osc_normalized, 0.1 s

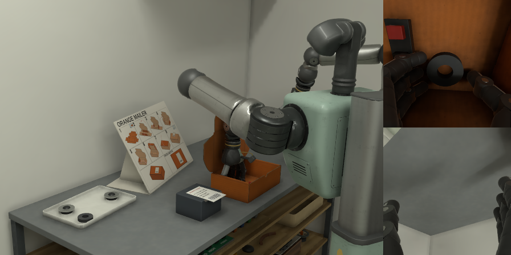R 607 -274 219, 34 -3 -94, 8 100 -1, 126, tips 0 -76 145, 23 73 147, 0 74 147, -23 74 147. L 527 65 24, 0 1 -100, -46 89 1, 59, tips 0 37 145, 23 -35 146, 0 -40 147, -23 -33 146. Base. Camera -941 971 721, 86 -43 -27, -44 -90 2

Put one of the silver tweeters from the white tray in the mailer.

[0.000, 0.000, 0.000, 0.000, 0.000, 0.000, -1.00, 0.000, 0.000, 0.000, 0.000, 0.000, 0.000, 0.000, 0.000, 0.000, 0.000, 0.000, 0.000, 0.001, -0.002, 0.074, 0.000, 0.000, 0.000, 0.09, 0.000, 0.000, 0.000, 0.000, 0.000, 0.000, 0.000, 0.000, 0.000, 0.000, -0.006, 0.001, 0.000, 0.000, 0.000]
